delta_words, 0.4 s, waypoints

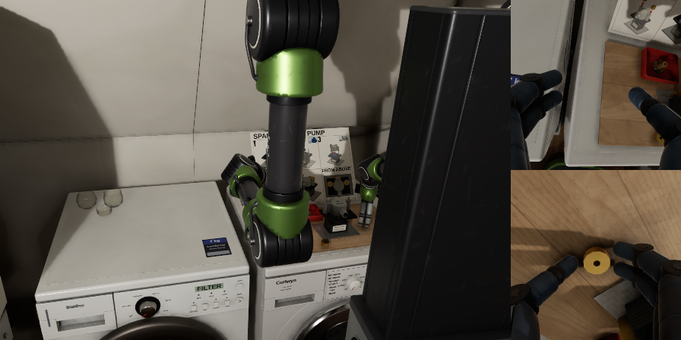R 414 746 1297, -2 100 -5, -25 -5 -97, 35, tips 0 -27 146, 12 25 147, -12 25 147. L 30 589 1156, -4 74 67, 94 -19 27, 67, tips 0 43 145, 12 -41 146, -12 -42 147. Base. Camera 772, 1 40 92, 100 -3 0

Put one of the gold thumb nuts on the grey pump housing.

R down 1 tipaway 0 close 12t500507500i500493500m500493500 L right 0 open 1i500499500m500499500 B500500500
